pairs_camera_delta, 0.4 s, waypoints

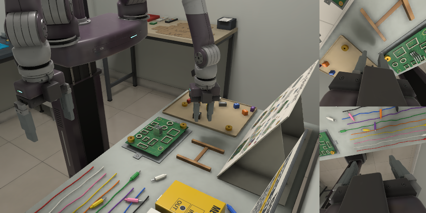R -256 42 668, 2 86 50, -57 43 -71, 94. L 150 36 991, 2 87 49, -100 4 -5, 35. Base. Camera 606, -2 -87 -50

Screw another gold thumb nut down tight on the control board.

R: position x=+0 y=+0 z=+0 | L: position x=+105 y=+7 z=+32 rotation rx=-0.3 ry=-26.3 rz=-15.3 | base forward=+0 left=+0 turn_left=+0.0
